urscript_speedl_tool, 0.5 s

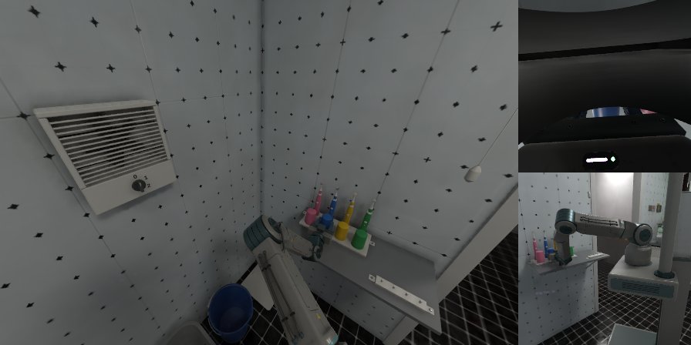R 353 670 672, 58 1 82, -82 1 58, 53. Base. Camera 734, 0 48 87, 100 0 0

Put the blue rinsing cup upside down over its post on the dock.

speedl(in_tool([0.009, 0.000, 0.000, 0.00, 0.00, 0.00]), a=5)
rq_move(140)
set_base([0.000, 0.000, 0.000])
